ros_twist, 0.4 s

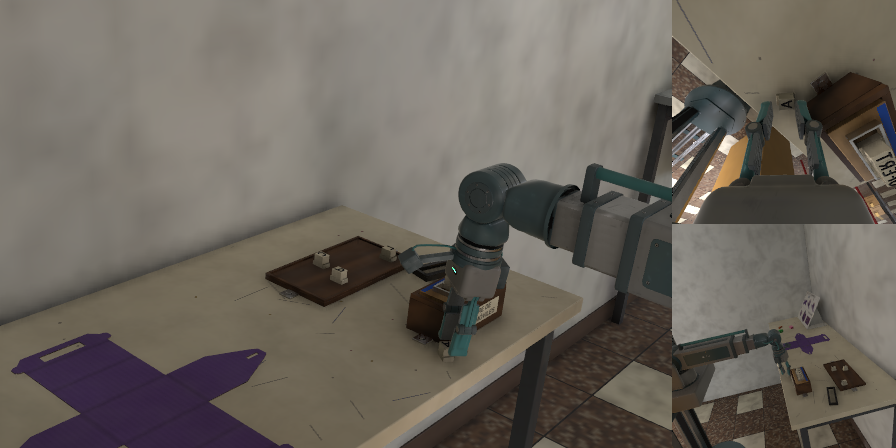R 596 4 35, 11 2 -99, 81 -59 7, 30. Base. Camera 19 989 659, 59 -71 -38, -75 -66 8

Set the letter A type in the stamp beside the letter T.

twist: {linear: {x: 0.002, y: 0.002, z: -0.003}, angular: {x: 0.00, y: 0.00, z: 0.00}}
gripper: {position: 0.030}
cmd_vel: {linear: {x: 0.000, y: 0.000}, angular: {z: 0.000}}
